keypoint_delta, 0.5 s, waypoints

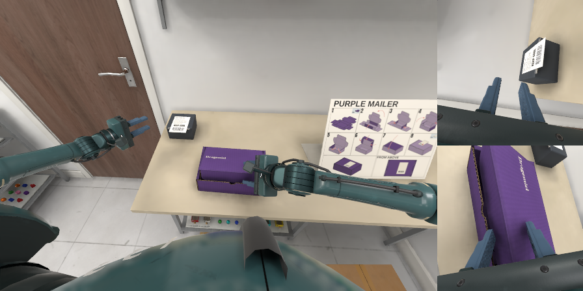R 95 476 334, -40 71 58, 7 -61 79, 51. L -290 428 535, 61 15 78, -3 99 -16, 30. Base. Head 11 46. Camera 582, 0 72 69, 100 0 0

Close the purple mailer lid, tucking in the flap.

R488480520512516458513546466 L500501500501499500501499500 B500500500 E500499
